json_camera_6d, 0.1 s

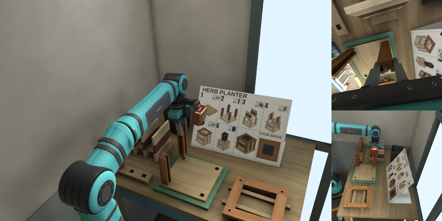R 72 85 1279, 16 85 50, 50 -51 71, 31. Camera 958, -8 -84 -54
{"arm": {"position": [0.072, 0.085, 1.279], "rotation": [-0.853, -0.131, 0.506, 0.496, -0.507, 0.705], "gripper": 0.031}}

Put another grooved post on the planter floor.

{"arm": {"position": [0.073, 0.085, 1.279], "rotation": [-0.853, -0.131, 0.505, 0.495, -0.507, 0.706], "gripper": 0.000}}
